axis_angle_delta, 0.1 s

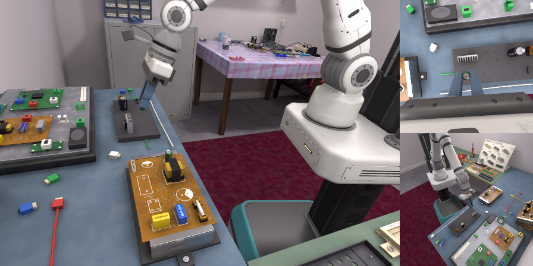R 642 64 97, 35 8 -93, 25 -97 1, 14. Camera 566 654 358, -12 -85 -51, -99 8 9

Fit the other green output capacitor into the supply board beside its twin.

position: -1.2 7.6 -0.1; rotation: 0.03 0.00 1.00 21.5; gripper: 0.0
